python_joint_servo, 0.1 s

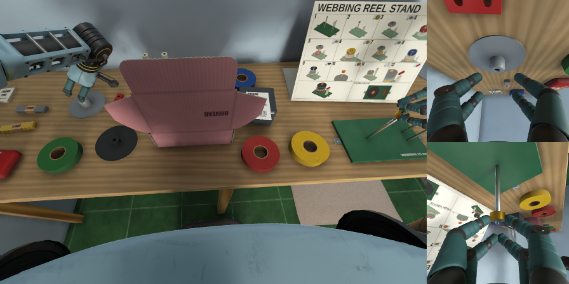R joints 76 110 -82 85 -38 75 7, 374 -535 955, 47 56 -68, -76 64 0, 20, tips 18 -18 131, 19 18 131, -19 6 130, -19 -6 130. L joints 103 32 -127 66 -106 84 -154, 607 407 881, 11 66 -75, -99 17 0, 51, tips 19 34 131, 19 -33 131, -19 -34 131, -19 34 131. Torso joints 621. Base. Camera 119 -7 1303, 49 -4 -87, -9 -100 0
right.servo_j([1.322, 1.923, -1.430, 1.484, -0.659, 1.317, 0.115])
right.gripper.move(0.020)
right.move_thumb(0.018, -0.018, 0.131)
right.move_index(0.019, 0.018, 0.131)
right.move_middle(-0.019, 0.006, 0.130)
right.move_ring(-0.019, -0.006, 0.130)
left.servo_j([1.803, 0.562, -2.223, 1.152, -1.850, 1.463, -2.690])
left.gripper.move(0.051)
left.move_thumb(0.019, 0.034, 0.131)
left.move_index(0.019, -0.033, 0.131)
left.move_middle(-0.019, -0.034, 0.131)
left.move_ring(-0.019, 0.034, 0.131)
torso.move(0.621)
base.move(0.000, 0.000, 0.000)

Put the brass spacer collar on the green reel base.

right.servo_j([1.322, 1.924, -1.431, 1.486, -0.660, 1.316, 0.116])
right.gripper.move(0.005)
right.move_thumb(0.018, -0.013, 0.129)
right.move_index(0.019, 0.008, 0.128)
right.move_middle(-0.019, -0.001, 0.128)
right.move_ring(-0.019, 0.000, 0.128)
left.move_index(0.019, -0.034, 0.131)
